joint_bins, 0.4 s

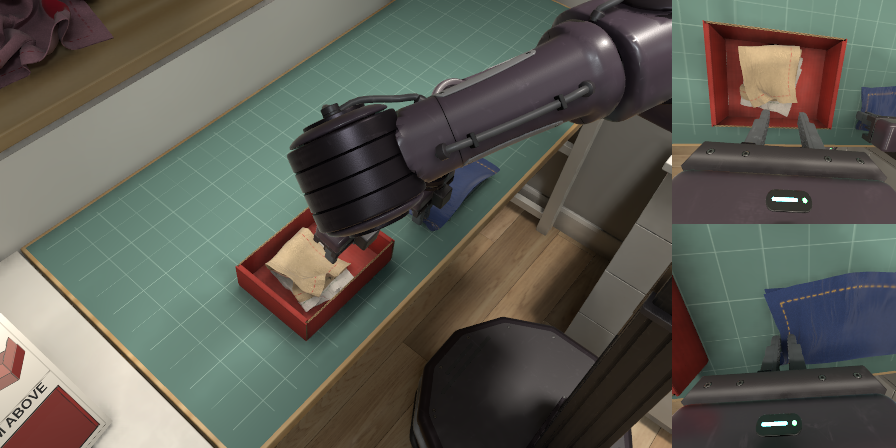R joints 25 -5 -65 53 -43 -66 -78, 349 80 14, 3 -9 -100, 1 -100 9, 10. L joints 74 68 -125 109 -28 -23 -62, 364 299 118, 21 -9 -97, -2 -100 8, 40. Torso joints 922. Base. Camera -25 783 979, 39 -47 -79, -74 -67 3

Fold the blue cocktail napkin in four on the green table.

128 129 129 130 126 127 129 13 128 128 128 128 128 128 128 94 128 128 128 128
